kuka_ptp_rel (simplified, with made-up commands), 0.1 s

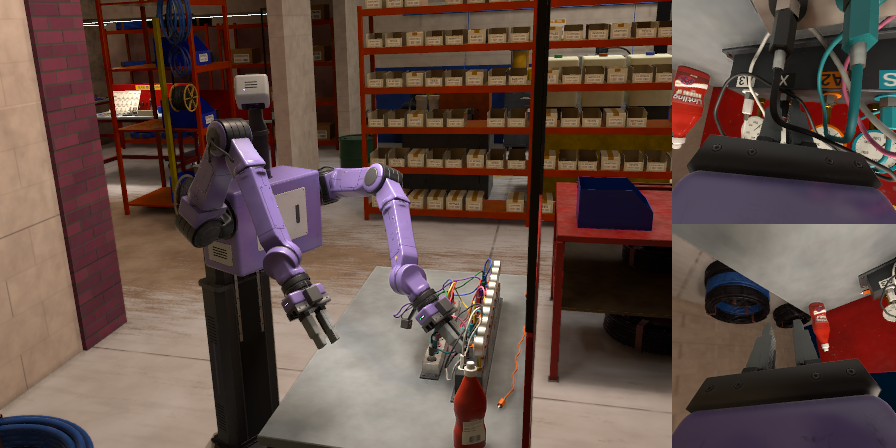R joints 153 -2 -7 120 -22 12 20, 572 -292 188, 68 -6 -73, 9 100 0, 27. L joints 108 -7 32 66 -101 -39 112, 719 25 93, 77 1 -64, -1 100 1, 13. Torso joints 677. Base. Camera 1528 -1254 859, -66 70 -29, 73 68 -5

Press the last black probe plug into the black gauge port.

R: PTP_REL {A1 0.39, A2 -0.09, A3 -0.04, A4 0.48, A5 -0.04, A6 0.24, A7 -0.06}
L: PTP_REL {A1 0.57, A2 0.09, A3 -0.07, A4 0.89, A5 -0.76, A6 -0.06, A7 1.17}
L: GRIP(28.2)
